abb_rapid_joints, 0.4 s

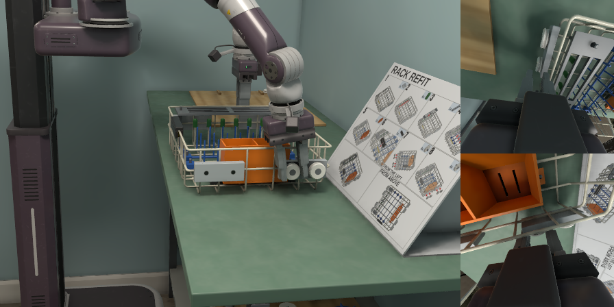R joints 49 63 34 35 12 42 -149, 443 -576 58, 18 2 -98, 98 2 18, 34. L joints -43 62 6 74 0 37 45, 422 -150 103, 0 0 -100, 2 -100 0, 20. Torso joints 874. Base. Camera 93 -1662 459, 19 93 -31, 98 -18 4
T_ROB_R: MoveAbsJ [48.8,63.3,33.6,35.3,12.3,42.3,-148.8], vmax, fine, tool0;
T_ROB_R: g_MoveTo 34.3;
T_ROB_L: MoveAbsJ [-43.4,61.9,6.0,74.4,-0.5,37.5,45.1], vmax, fine, tool0;
T_ROB_L: g_MoveTo 20.4;
Set_torso [874.4];
Set_base [0.0,0.0,0.0];

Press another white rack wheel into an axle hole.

T_ROB_R: MoveAbsJ [49.0,63.8,33.1,34.9,11.7,42.3,-148.0], vmax, fine, tool0;
T_ROB_R: g_MoveTo 44.3;
T_ROB_L: MoveAbsJ [-43.4,61.9,6.0,74.3,-0.5,37.5,45.2], vmax, fine, tool0;
Set_base [0.0,-0.1,0.0];
